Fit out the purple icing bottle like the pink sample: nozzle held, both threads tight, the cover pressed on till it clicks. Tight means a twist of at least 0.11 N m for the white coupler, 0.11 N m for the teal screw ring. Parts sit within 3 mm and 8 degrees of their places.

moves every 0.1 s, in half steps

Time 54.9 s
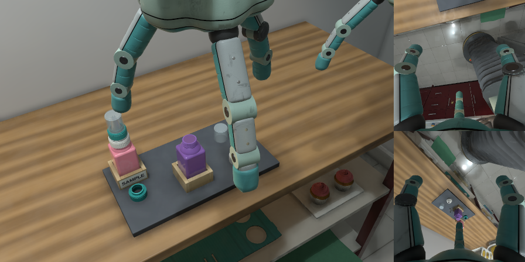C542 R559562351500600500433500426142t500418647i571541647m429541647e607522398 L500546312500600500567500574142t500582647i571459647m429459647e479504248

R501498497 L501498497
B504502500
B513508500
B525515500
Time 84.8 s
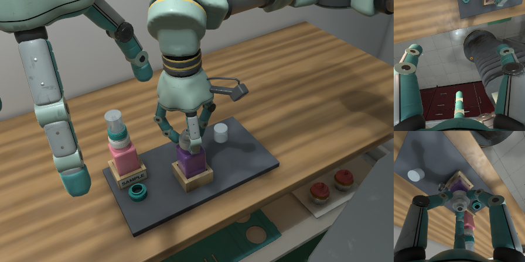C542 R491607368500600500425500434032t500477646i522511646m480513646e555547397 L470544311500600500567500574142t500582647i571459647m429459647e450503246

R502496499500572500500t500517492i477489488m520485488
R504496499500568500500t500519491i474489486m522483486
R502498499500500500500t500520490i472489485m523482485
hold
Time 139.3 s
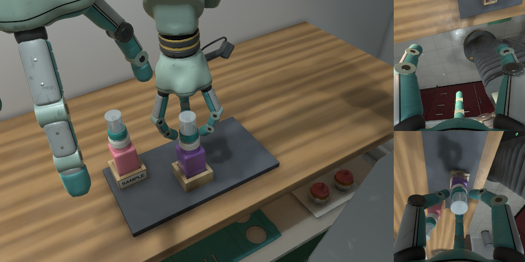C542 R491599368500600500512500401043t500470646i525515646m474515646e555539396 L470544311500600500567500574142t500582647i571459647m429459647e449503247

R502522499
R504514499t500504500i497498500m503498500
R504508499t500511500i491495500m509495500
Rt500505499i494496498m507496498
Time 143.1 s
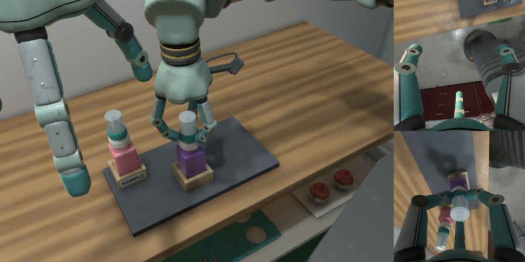C542 R490603368500600499477500403034t500475646i523511646m480513646e555544397 L470544311500600500567500574142t500582647i571459647m429459647e449503247

Rt500494500i504505500m494502500
hold
hold
Rm498501500
R504496499m499501500
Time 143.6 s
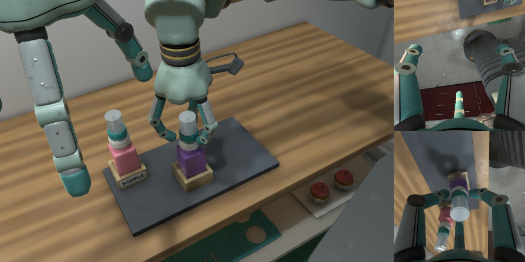C542 R490603368500600499476500403045t500470646i527515646m474515646e555544397 L470544311500600500567500574142t500582647i571459647m429459647e449503247

R504492499m499500500
R504484499t500495500i504503500m495503500
R504466499t500486500i511507500m488507500
R502450499t500479500i518511500m482510500
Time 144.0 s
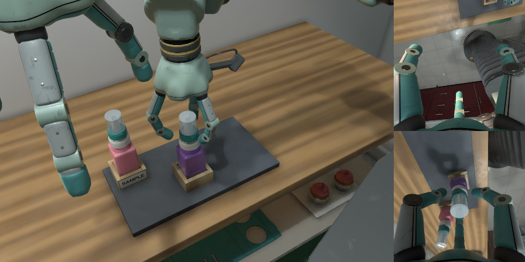C542 R491600368500600499476499403061t500461646i533519647m467519646e555543397 L470544311500600500567500574142t500582647i571459647m429459647e449503247

R502432499t500475500i522513500m478513500
R503420497t500474500i524514500m476514500
R510414491t500475500i524514499m475514500
R520412483t500479501i521512500m479512500
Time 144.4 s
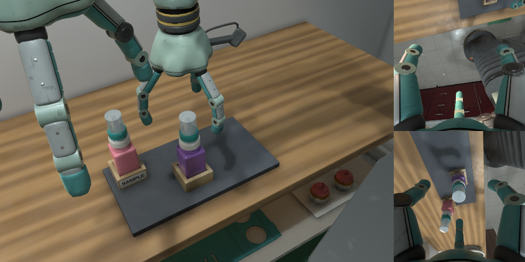C542 R491588368500600500476500403128t500428647i562536647m437536647e555535396 L470544311500600500567500574142t500582647i571459647m429459647e449503247

R534414470t500488501
R549420458t500492500m495503500
R564434445t500496499
R570448439t500499499i499500500
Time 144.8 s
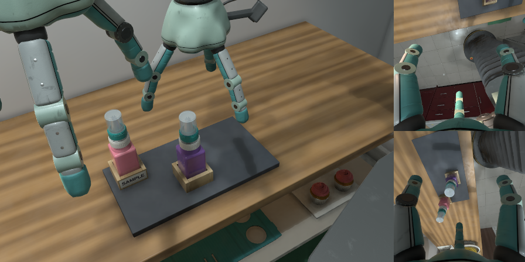C542 R498577361500600500476500403142t500417647i572541647m429541647e558527396 L470544311500600500567500574142t500582647i571459647m429459647e449503246

R568462439
R560476446
R542486463
hold
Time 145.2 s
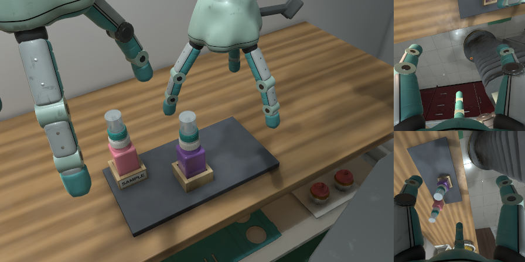C542 R507573354500600500476500403142t500418646i571541647m429541647e560525397 L470544311500600500567500574142t500582647i571459647m429459647e449503247

hold
hold
hold
hold
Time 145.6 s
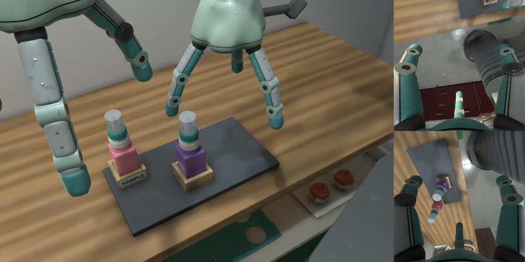C542 R507573353500600500476500403142t500418646i571541647m429541647e560525397 L470544311500600500567500574142t500582647i571459647m429459647e449503247

hold
hold
hold
hold
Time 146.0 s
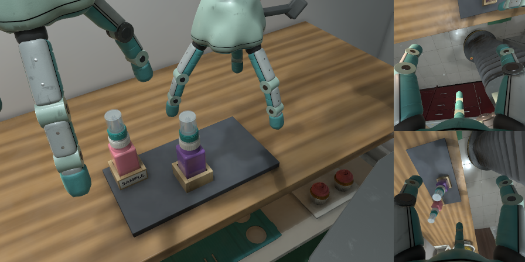C542 R507573353500600499476499403142t500418646i571541647m429541647e560525397 L470544311500600500567500574142t500582647i571459647m429459647e449503247

done
